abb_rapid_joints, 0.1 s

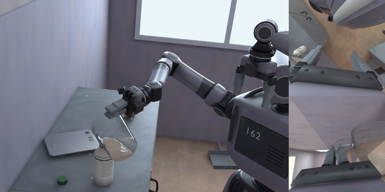R joints -37 117 45 112 24 -33 -11, 590 -316 346, 99 11 -8, -6 -21 -98, 14. L joints 161 -2 -110 61 -18 110 -117, 279 -9 453, 0 0 -100, 0 100 0, 94. Torso joints 366. Camera 1205 535 894, -60 -68 -42, -77 64 8
T_ROB_R: MoveAbsJ [-36.8,117.5,44.7,112.4,24.4,-33.4,-11.4], vmax, fine, tool0;
T_ROB_R: g_MoveTo 13.9;
T_ROB_L: MoveAbsJ [161.1,-1.8,-109.8,60.7,-18.3,110.0,-117.2], vmax, fine, tool0;
T_ROB_L: g_MoveTo 94.0;
Set_torso [366.2];

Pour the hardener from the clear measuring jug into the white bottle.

T_ROB_R: MoveAbsJ [-36.8,116.8,45.0,112.5,24.0,-33.2,-10.9], vmax, fine, tool0;
T_ROB_R: g_MoveTo 0.0;
T_ROB_L: MoveAbsJ [161.1,-1.8,-109.8,60.8,-18.3,110.0,-117.2], vmax, fine, tool0;
